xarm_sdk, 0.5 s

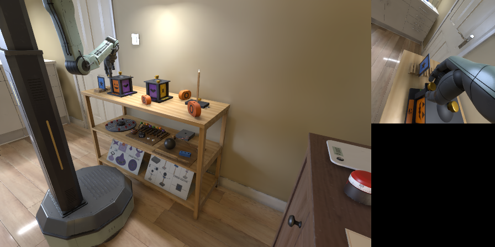R 417 283 936, 0 0 -100, 27 96 0, 28, tips 19 32 149, 30 80 150, 8 79 149, -14 48 80. Base. Camera -275 -1096 1185, 69 59 -42, 66 -75 3
arm.set_servo_cartesian([416.5, 283.2, 935.8, 180.0, 0.2, 164.4])
arm.set_gripper_position(208)
arm.move_thumb(19.3, 32.2, 148.9)
arm.move_index(30.5, 79.8, 149.7)
arm.move_middle(8.0, 79.3, 149.1)
arm.move_ring(-13.8, 48.2, 79.5)
base.move(0.0, 0.0, 0.0)

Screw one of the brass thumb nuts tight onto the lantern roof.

arm.set_servo_cartesian([416.9, 283.5, 936.8, 180.0, 0.5, 179.0])
arm.set_gripper_position(209)
arm.move_thumb(19.2, 32.4, 148.9)
arm.move_index(30.5, 80.2, 149.9)
arm.move_middle(8.2, 79.7, 149.1)
arm.move_ring(-13.8, 48.2, 79.6)
base.move(-0.3, 0.0, 0.0)
